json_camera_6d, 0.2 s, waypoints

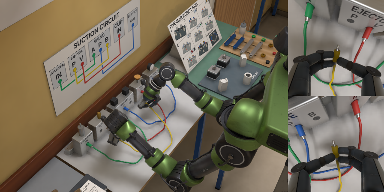R 19 51 1842, -14 59 79, 77 -44 46, 5, tips 0 -10 126, 12 12 131, -12 11 130. L -128 195 1699, -19 64 75, 37 -66 66, 5, tips 0 10 126, 12 -12 131, -12 -11 130. Base. Camera 1384, 0 -72 -70
{"right": {"position": [0.019, 0.051, 1.842], "rotation": [-0.621, -0.677, 0.395, 0.772, -0.438, 0.461], "gripper": 0.005, "thumb": [0.000, -0.010, 0.126], "index": [0.012, 0.012, 0.131], "middle": [-0.012, 0.011, 0.130]}, "left": {"position": [-0.128, 0.195, 1.699], "rotation": [-0.909, -0.401, 0.114, 0.372, -0.657, 0.656], "gripper": 0.005, "thumb": [0.000, 0.010, 0.126], "index": [0.012, -0.012, 0.131], "middle": [-0.012, -0.011, 0.130]}, "base": [0.000, 0.000, 0.000]}

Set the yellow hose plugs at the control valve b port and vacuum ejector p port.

{"right": {"position": [-0.002, 0.065, 1.851], "rotation": [-0.734, -0.607, 0.303, 0.656, -0.519, 0.548], "gripper": 0.000, "thumb": [0.000, 0.003, 0.117], "index": [0.012, -0.004, 0.122], "middle": [-0.012, -0.002, 0.123]}, "left": {"position": [-0.135, 0.197, 1.717], "rotation": [-0.844, -0.500, 0.191, 0.501, -0.613, 0.610], "gripper": 0.000, "thumb": [0.000, -0.003, 0.116], "index": [0.012, 0.005, 0.121], "middle": [-0.012, 0.003, 0.122]}, "base": [0.000, 0.000, 0.000]}
